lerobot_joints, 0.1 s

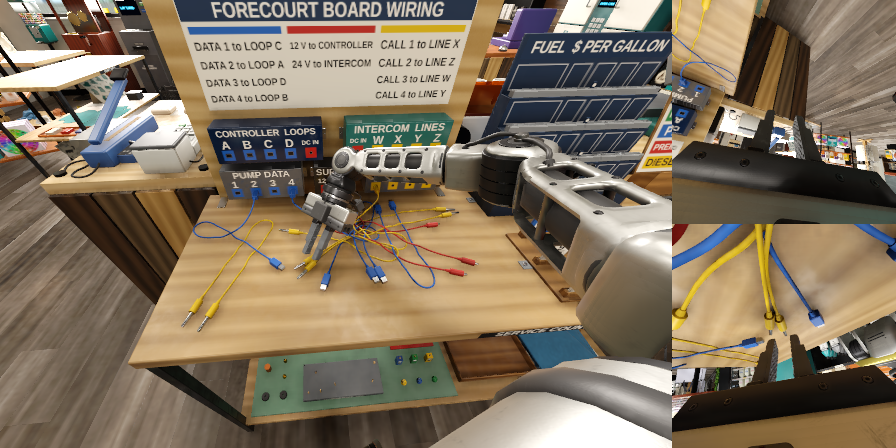R joints 78 36 -96 70 127 -74 -96, 469 -125 49, -31 56 -77, -88 -48 0, 19. L joints 32 71 -12 129 63 -87 41, 445 330 240, 64 0 -76, -1 100 0, 27. Torso joints 442. Base. Head -23 43. Camera 116 -33 470, 67 -29 -68, -39 -92 0
{"right_j1.pos": 77.7, "right_j2.pos": 36.5, "right_j3.pos": -96.2, "right_j4.pos": 69.9, "right_j5.pos": 126.9, "right_j6.pos": -74.1, "right_j7.pos": -96.3, "right_grip.pos": 17, "left_j1.pos": 31.9, "left_j2.pos": 71.3, "left_j3.pos": -11.9, "left_j4.pos": 129.2, "left_j5.pos": 62.7, "left_j6.pos": -86.7, "left_j7.pos": 40.9, "left_grip.pos": 24, "t1.pos": 442.0, "forward.pos": 0.0, "left.pos": 0.0, "turn_left.pos": 0.0, "pan.pos": -23.1, "tilt.pos": 43.0}

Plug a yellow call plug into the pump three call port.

{"right_j1.pos": 77.6, "right_j2.pos": 35.5, "right_j3.pos": -98.2, "right_j4.pos": 72.6, "right_j5.pos": 127.0, "right_j6.pos": -70.4, "right_j7.pos": -94.5, "right_grip.pos": 14, "left_j1.pos": 31.8, "left_j2.pos": 71.3, "left_j3.pos": -11.9, "left_j4.pos": 129.2, "left_j5.pos": 62.6, "left_j6.pos": -86.6, "left_j7.pos": 40.9, "left_grip.pos": 24, "t1.pos": 442.5, "forward.pos": 0.1, "left.pos": 0.0, "turn_left.pos": 0.0, "pan.pos": -23.1, "tilt.pos": 43.0}
